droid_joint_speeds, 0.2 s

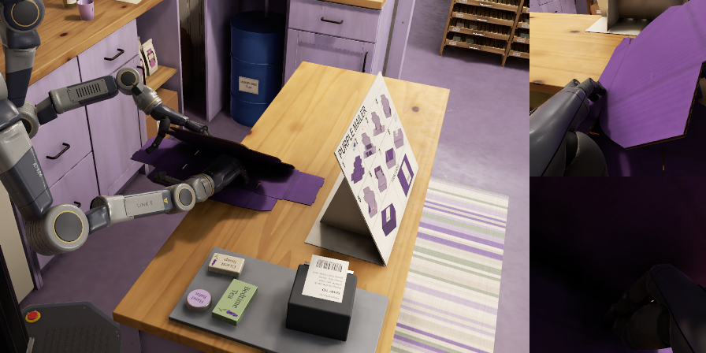R joints 35 36 -87 64 2 13 34, 585 24 911, 50 49 -71, 51 50 70, 0, tips 12 50 121, 21 50 125, 3 54 127, -12 47 121, -27 49 109. L joints 32 -7 -19 106 38 -64 -6, 445 128 930, 8 -58 -81, -100 -5 -7, 96, tips 15 36 106, 21 -130 107, 4 -130 108, -13 -131 104, -30 -124 85. Torso joints 687. Base. Camera 458 -1202 1810, 13 80 -59, 99 -14 4

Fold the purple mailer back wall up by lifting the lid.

[0.00, 0.00, 0.00, 0.00, 0.00, 0.00, 0.00, 1.00, 0.000, 0.000, 0.000, 0.000, 0.000, 0.000, 0.000, 0.000, 0.000, 0.000, 0.000, 0.000, 0.000, 0.000, 0.000, 0.15, 0.11, 0.16, -0.17, 0.58, -0.19, 0.12, 0.00, 0.000, 0.000, 0.000, 0.000, 0.000, 0.000, 0.000, 0.000, 0.000, 0.000, 0.000, 0.000, 0.000, 0.000, 0.000, 0.000, 0.000, 0.000, 0.00]
